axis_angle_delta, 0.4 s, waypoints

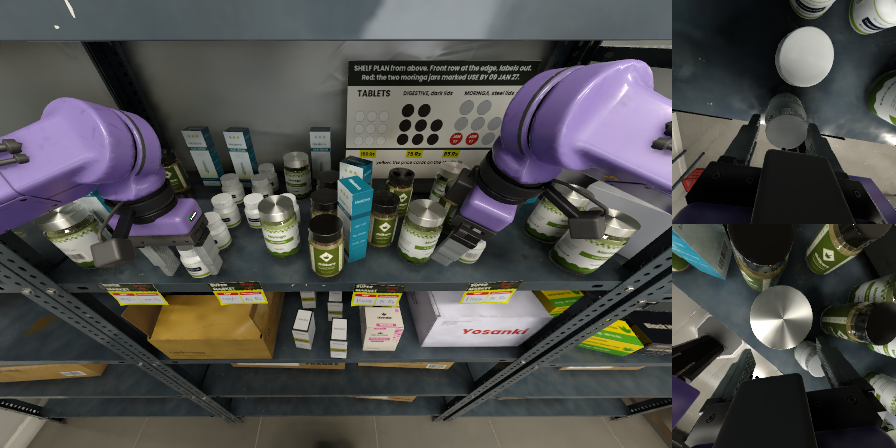R 411 -195 1298, 31 5 -95, 80 -56 23, 88. L 383 242 1254, 4 -2 -100, 2 -100 2, 65. Base. Head 0 40. Camera 136 -1 1552, 77 0 -64, 0 -100 0

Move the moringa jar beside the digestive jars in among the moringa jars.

right position: 2.4 3.0 -2.5; rotation: -0.19 0.96 0.21 14.6
left position: -4.8 7.6 2.3; rotation: -0.17 -0.63 -0.76 24.1
base: 0.0 0.0 0.0
